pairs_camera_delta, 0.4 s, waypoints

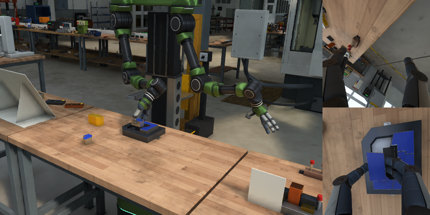R -134 77 1759, -36 84 40, 56 -15 81, 30, tips 0 -23 144, 12 24 147, -12 25 147. L 568 117 1571, 44 88 -19, 10 16 98, 126, tips 0 75 145, 12 -74 147, -12 -74 147. Base. Camera 1621, 2 -95 -32

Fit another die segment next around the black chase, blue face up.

R: position x=-2 y=+13 z=+4 grip=-14 thumb thumb_x=+0 thumb_y=+24 thumb_z=-9 index index_x=+0 index_y=-25 index_z=-10 middle middle_x=+0 middle_y=-25 middle_z=-10 | L: position x=+0 y=+0 z=+0 | base forward=-1 left=+0 turn_left=+0.0
